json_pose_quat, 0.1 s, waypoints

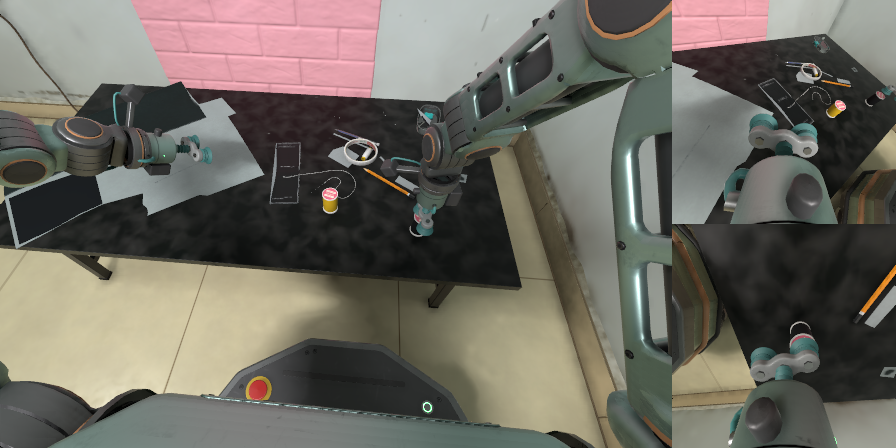R 497 -138 77, -6 0 -100, 100 7 -6, 40. L 561 311 171, 61 -56 -56, -67 -74 2, 40. Camera 120 6 611, 55 5 -84, 9 -100 0
{"right": {"position": [0.497, -0.138, 0.077], "rotation": [0.020, -0.680, -0.732, 0.021], "gripper": 0.040}, "left": {"position": [0.561, 0.311, 0.171], "rotation": [0.176, 0.825, -0.312, 0.438], "gripper": 0.040}}

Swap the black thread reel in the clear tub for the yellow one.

{"right": {"position": [0.514, -0.071, 0.093], "rotation": [0.020, -0.680, -0.733, 0.022]}}
